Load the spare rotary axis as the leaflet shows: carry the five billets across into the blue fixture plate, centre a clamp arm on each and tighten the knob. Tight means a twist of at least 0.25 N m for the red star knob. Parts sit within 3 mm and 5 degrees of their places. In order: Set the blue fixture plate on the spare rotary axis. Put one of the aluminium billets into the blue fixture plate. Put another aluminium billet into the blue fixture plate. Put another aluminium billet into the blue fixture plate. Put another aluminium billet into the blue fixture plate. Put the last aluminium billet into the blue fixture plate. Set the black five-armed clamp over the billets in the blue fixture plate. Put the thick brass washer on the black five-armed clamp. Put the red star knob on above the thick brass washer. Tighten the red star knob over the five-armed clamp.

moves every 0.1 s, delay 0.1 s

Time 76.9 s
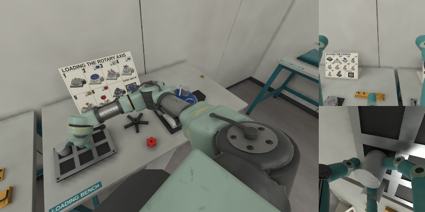C546 R406651337456587523500525403043t500471646i525515646m474515646e497586347 L362509235435507576567457561142t500582647i571459647m429459647e398538128 E454546

R501479500m519487491
R501470501500500501500
R502466500i484491493m519485490
R502467500
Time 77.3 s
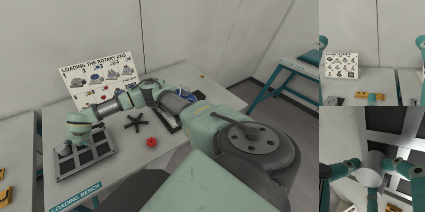C546 R406646337456587523500525403040t500471646i523513645m475516646e497583348 L362509235435507576567457561142t500582647i571459647m429459647e398538128 E454546

R502472499
R501482500
hold
R501496500
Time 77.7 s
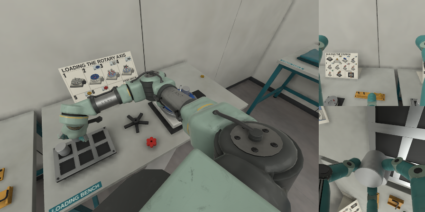C546 R406637337455587523500525403040t500471646i523513645m475516646e497577350 L363509235435507576567457561142t500582647i571459647m429459647e398538128 E454546

Ri484492493m519484490
hold
R504497501
R514495505499502500500e509495506
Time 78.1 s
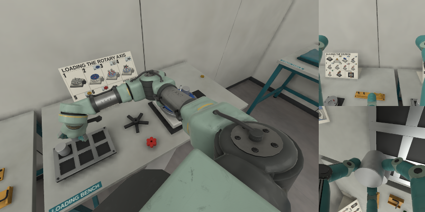C546 R406636337455587522500525403040t500471646i522514645m474515646e497577351 L363509235435507576567457561142t500582647i571459647m429459647e398538128 E454546

R528493512498506499500e520493511
R546490519496510498500e536491517
R559488524495513498500e547490519
R567486528495515498500i485491493m518484490e554487519
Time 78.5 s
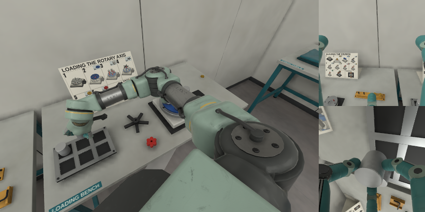C546 R414634341458588523494523403040t500471646i522514645m474515646e504575354 L363509235435507576567457561142t500582647i571459647m429459647e399538128 E454546

R569486530495516497500
R570486530495517497500
R570486530496517497500
R571486529496517497500
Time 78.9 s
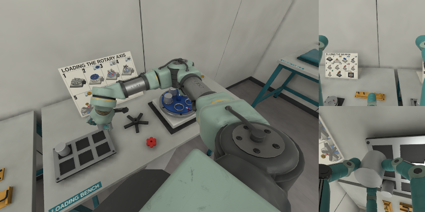C546 R440630352466590525474517405040t500471646i522513645m474514646e529569361 L362509235435507576567457561142t500582647i571459647m429459647e398538128 E454546

R571486529496517497500
R571485530497517497500
R570486530497517498500
R570486530498517498500
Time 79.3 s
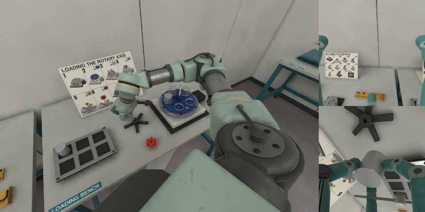C546 R462626362473592527457514411040t500471646i522513645m474514646e546566361 L362509235435507576567457561142t500582647i571459647m429459647e398538128 E454546

R570486529498517498500i486492494m518484490e556481487
R570485529498517498500
R570485530499518498500
R571486529499518498500
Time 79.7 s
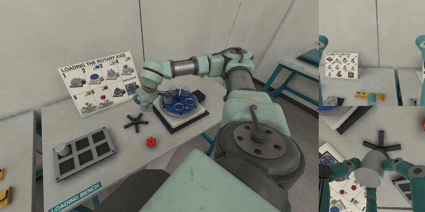C546 R486621373481594530440513421040t500471646i522513645m474514646e567560357 L362509235435507576567458561142t500582647i571459647m429459647e398538128 E454546

R570486530500518498500
R570486529500517498500i488492494
R570486529500517498500
R569489528501517498500
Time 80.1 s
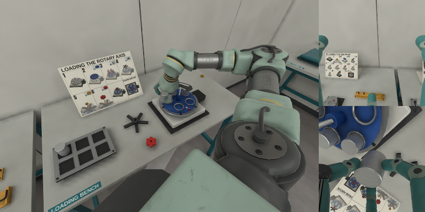C546 R511616384490594532425514435040t500471646i522513645m474514646e585555348 L362509235435507576567458561142t500582647i571459647m429459647e398537128 E454546

R567495527501517498500
R560506525501515498500
R551518521502513499500
R537531515501509499500
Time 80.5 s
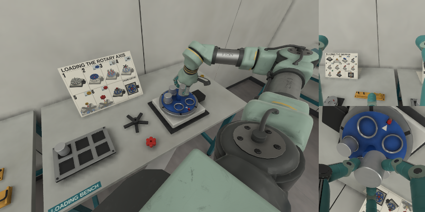C546 R536616395499594534413516454040t500471646i522513645m474514646e597552339 L362509235435507576567458561142t500582647i571459647m429459647e398537128 E454546

R525538509501506500500t499516493i489492495
R513537504501503500500
R506531500t499517493m519484489
R501518499
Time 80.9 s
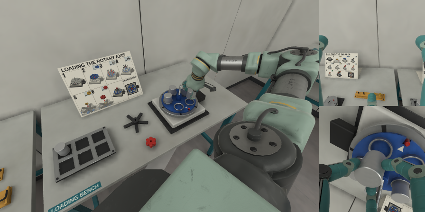C546 R545628399502594534410516460040t500470646i522513645m474514646e598552338 L362509235435507576567458561142t500582647i571459647m429459647e398537128 E454546

R500507498
hold
hold
Rt499517494i490493496m518484490
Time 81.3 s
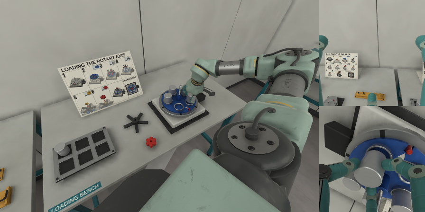C546 R545633399502594535410517460041t500470646i522513645m474514646e597553339 L362509235435507576567458561142t500582647i571459647m429459647e398537128 E454546

hold
hold
hold
R499498498
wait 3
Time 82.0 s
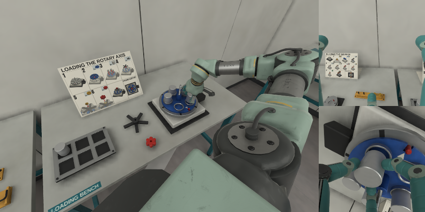C546 R545633399502594535410517460041t500470646i522513646m474514646e597553339 L362509235435507576567458561142t500582647i571459647m429459647e398537128 E454546

R500498498499501499500t499517493i491493496m519483489
R499499497499501498500
R499499497499501498500
hold
R501501498
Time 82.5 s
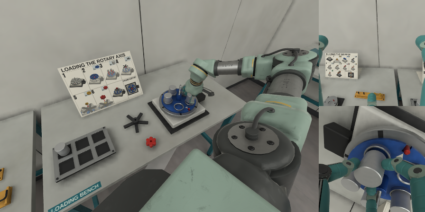C546 R544633398504594534410518461041t500470646i523513646m474514646e596553340 L362509235435507576567458561142t500582647i571459647m429459647e398537128 E454546

R501504498
R501507498
R500508499
R500505499t499517494i491494497m518483490
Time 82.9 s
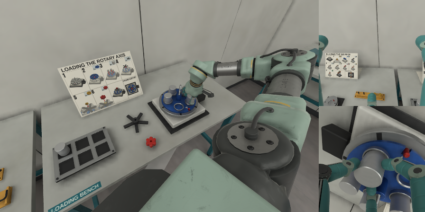C546 R545636398504594534410518461041t500470646i523513646m474514646e596554340 L362509235435507576567458561142t500582647i571459647m429459647e398537128 E454546

hold
hold
Rt499513496i493496498m515488493
R500499499t500504499i498498499m505495498
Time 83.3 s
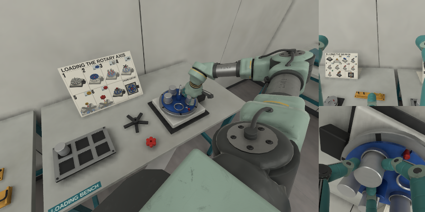C546 R545637398504594534410518461041t500470646i523513646m474514646e595554341 L362509235435507576567458561142t500582647i571459647m429459647e398537128 E454546

R500499499500499500500t500499500i501500500m499500500
Rt500498500i502501500m498501500
Rt500497500i503502500m498501500
R501496499t500497500i504502500m497502500
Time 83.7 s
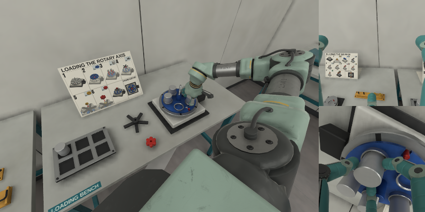C546 R544637398504594534410518460045t500467647i524513646m472515646e595554341 L362509235435507576567458561142t500582647i571459647m429459647e398537128 E454546

R500483499t500490500i511507501m492505500
R499467498t500492500m493505500
R493447496500499500500m495504500
R485436492499497500500i504502500
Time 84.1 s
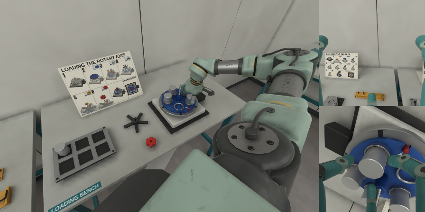C546 R544630398504594534410518460064t500459647i534519647m465519647e596553340 L362509235435507576567458561142t500582647i571459647m429459647e398537128 E454546

R469437485499493501500
R453449477498489501500i501501500m499501500
R439471471498485501500
R431490469498483501500e467506527
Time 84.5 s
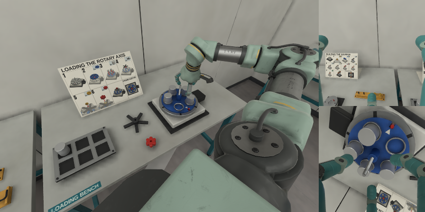C546 R532610393500595533414516452067t500458647i536521647m464521646e596552340 L362509235435507576567458561142t500582647i571459647m429459647e398537128 E454546

R428504467499482502500e461507529
R427509466499482502500e457507529
R428512466500482502500
R428512466500482502500
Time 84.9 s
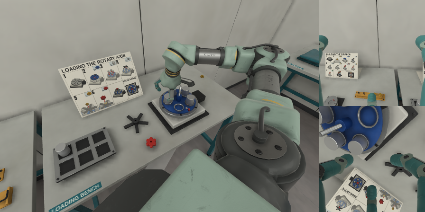C546 R507612381492595530426514434067t500458647i536521647m464521646e583555349 L362510235435507576567458561142t500582647i571459647m429459647e397538128 E454546

R428512466500482503500
R428513465500482503500
R428513466501482503500
R428513466501482503500e435514514
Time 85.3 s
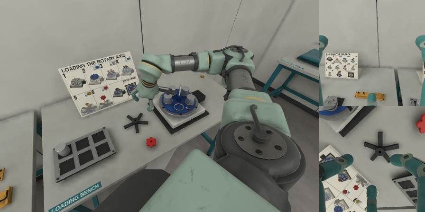C546 R481617369483595528442513420067t500458647i536521647m464521646e564560358 L362509235435507576567457561142t500582647i571459647m429459647e398538128 E454546

R429513466502482503500
R429512466502482503500
R429512466503482503500
R428512466503483504500
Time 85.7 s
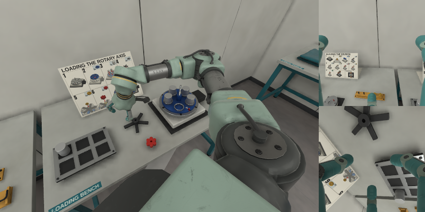C546 R452622355473593524463513408067t500458647i536521647m464521646e535566362 L362509235435507576567457561142t500582647i571459647m429459647e398538128 E454546

R428513466503483504500
R428513466503483504500
R429513467504482504500e436512483
R429512467505483504500
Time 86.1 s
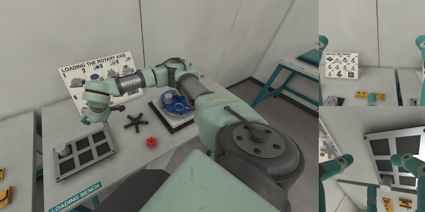C546 R429626345466591522480515403067t500458647i536521647m464521646e518570359 L362509235435507576567457561142t500582647i571459647m429459647e398538128 E454546

R429512467505483504500
R430512467505483504500
R436512470505484504500
R444511474505487504500
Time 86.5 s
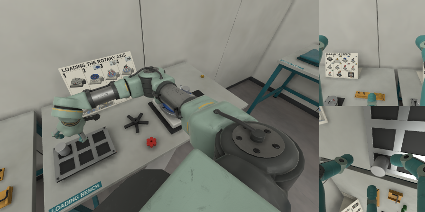C546 R401632332457588518502521402067t500458647i536521647m464521646e492575348 L362509235435507576567457561142t500582647i571459647m429459647e398538128 E454546

R459512481504490504500
R474514488503494503500
R488510495
R497504498
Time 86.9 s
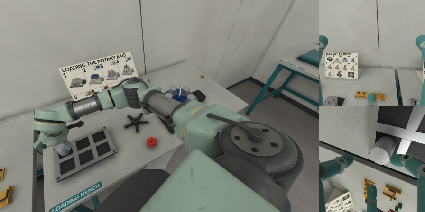C546 R390636326453586518510525404067t500458647i536521647m464521646e484578342 L363509235435507576567457561142t500582647i571459647m429459647e399537128 E454546

R501500500
hold
hold
hold
hold
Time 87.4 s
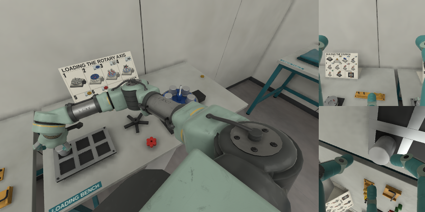C546 R389637326452586518510525404067t500458647i536521647m464521646e483579341 L363509235435507576567457561142t500582647i571459647m429459647e399538128 E454546

hold
R503499501
hold
hold
hold
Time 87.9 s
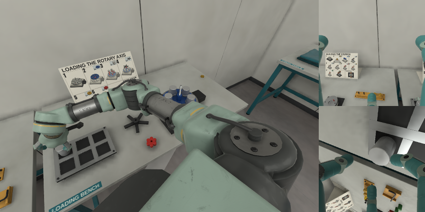C546 R389637326452586518510525404067t500458647i536521647m464521646e483580341 L363509235435507576567457561142t500582647i571459647m429459647e399538128 E454546

R501509501500499500500t500504500i496498500m503498500
R501519501t500505500i496497500m504498500
R501525501t500505500i496497500m504498500
R501524500t500505500i495497500m504498500
R502523500t500505500i495497500m504498500
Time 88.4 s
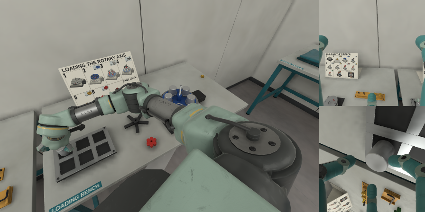C546 R389644327453586518511525404059t500463647i532518647m467519647e484584339 L363509235435507576567457561142t500582647i571459647m429459647e399538128 E454546

R502520500t500505500i495497500m504498500e498508494
R502514500t500505500i495497500m504498500e498503496
Rt500505500i495497500m504498500e497499498
Rt500501500i499500500m504497500
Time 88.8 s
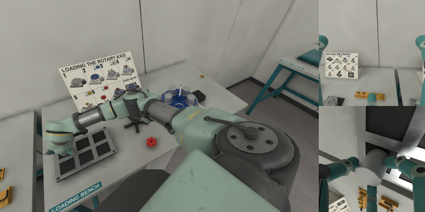C546 R389651327452586517511525404048t500468647i527515647m471517646e483587338 L363509235435507576567457561142t500582647i571459647m429459647e398538128 E454546

Rt500504499i496498499m504498499
Rt500510496i488493495m512493495
Rt500517494i480489491m519489492
Rt500518493i479488490m520488491
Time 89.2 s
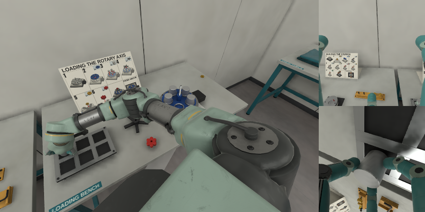C546 R389651327452586517511525404044t500470647i525514646m473516646e483586338 L363509235435507576567457561142t500582647i571459647m429459647e398538128 E454546

R501497500
R501489500t500516494e499491503
R501479500e498483506
R501470501i483490492m519487491
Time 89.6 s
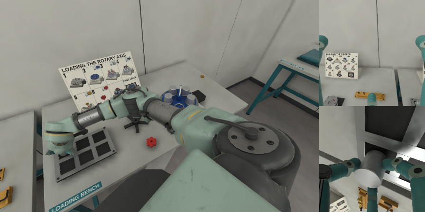C546 R389648327452586517511525404040t500471646i522513645m474516646e483584339 L363509235435507576567457561142t500582647i571459647m429459647e399538128 E454546

R501465500
R502467500
R502472499
R502482500t500516494i485491493m518486491
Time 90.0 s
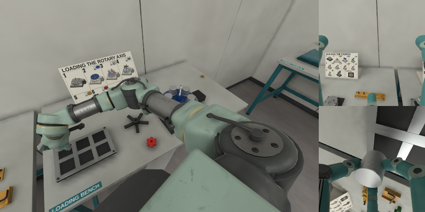C546 R389638327452586518511526404040t500471646i522513645m474516646e483577342 L363509235435507576567457561142t500582647i571459647m429459647e399538128 E454546

hold
R501496500
R501497500
Rm518485491
R504497501
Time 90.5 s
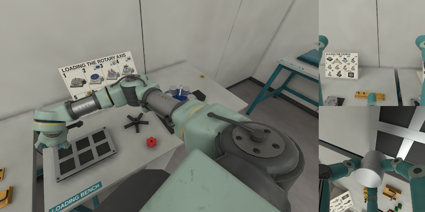C546 R389636327452586517511525404040t500471646i522513645m474516646e483576342 L363509235435507576567457561142t500582647i571459647m429459647e399538128 E454546

R514497505499503500500
R528496511498506499500
R545495518496510498500m517484491
R558495524495513497500
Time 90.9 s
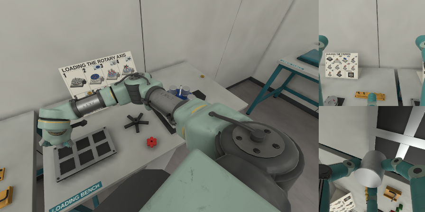C546 R395636329454587518507524403040t500471646i522513645m474516646e486575344 L363509235435507576567457561142t500582647i571459647m429459647e399538128 E454546

R567495528495515497500
R570495529496516497500
R571495529496516497500e555491523
R571494529496516496500
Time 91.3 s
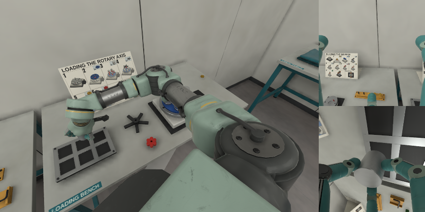C546 R417634339460589521490519402040t500471646i522513645m474515646e502574354 L363509235435507576567458561142t500582647i571459647m429459647e398538128 E454546

R571494529496517496500
R571495529496517497500
R571495529497517497500
R572495529497517497500i486490494m517484491
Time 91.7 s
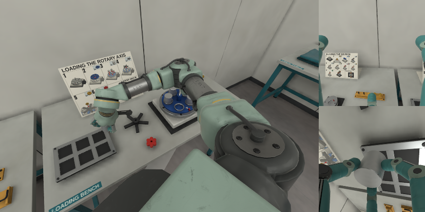C546 R442633350468592524471515406040t500471646i522513645m474515646e523571360 L362509235435507576567457561142t500582647i571459647m429459647e398538128 E454546

R571494529498517497500
R571495529498517497500e561488498
R570495529498516498500e561486494
R570495529499517498500
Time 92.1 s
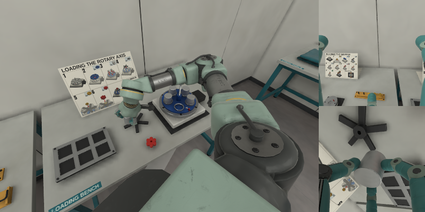C546 R466632360477593527452514413040t500471646i521512646m473515646e545568361 L362509235435507576567457561142t500582647i571459647m429459647e398538128 E454546

R571494529499517498500
R571494529500517498500i488491494
R571495529500517498500
R570495529500517498500
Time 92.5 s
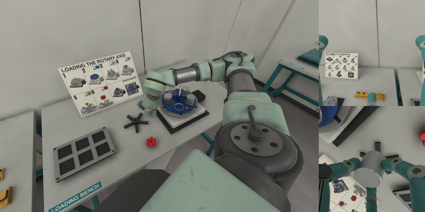C546 R494630372485594531434514426040t500471646i521512646m473515646e572562355 L362509235435507576567458561142t500582647i571459647m429459647e398538128 E454546

R570495529501517498500
R568495528501517498500
R562496525502515499500
R554500521501513499500
